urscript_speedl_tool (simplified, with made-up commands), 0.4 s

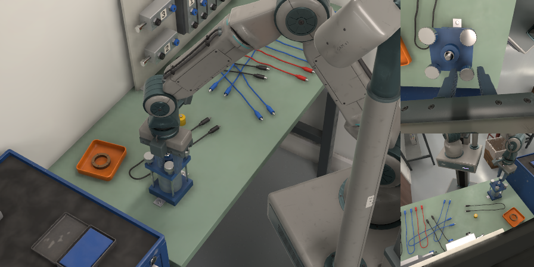R -129 1190 992, 0 100 0, 89 0 -45, 34. Base. Camera 1336, -4 74 67, 100 5 0

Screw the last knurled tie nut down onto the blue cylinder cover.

speedl(in_tool([-0.001, 0.001, 0.002, 0.00, 0.01, -2.23]), a=5)
rq_move(175)
set_base([0.000, 0.000, 0.000])
